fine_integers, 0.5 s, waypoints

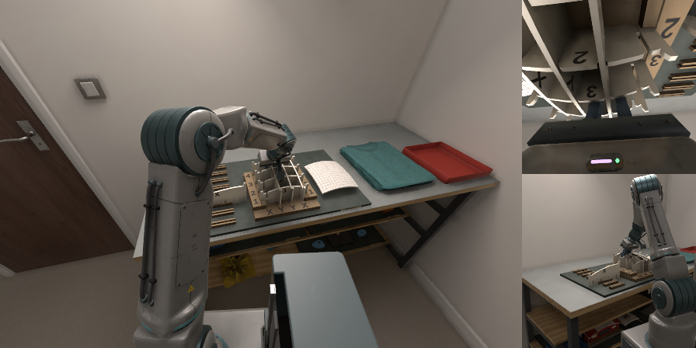R -145 -579 100, 10 -50 -86, 98 19 0, 22. Base. Head -93 39. Camera -80 64 592, -3 -77 -63, -100 5 0
-14510,-57885,9973,17114,20719,-4681,2217,0,0,0,-16160,6856

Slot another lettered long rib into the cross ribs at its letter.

-14793,-57580,14428,18852,19628,-4684,2217,3,-1,-3,-16155,6857
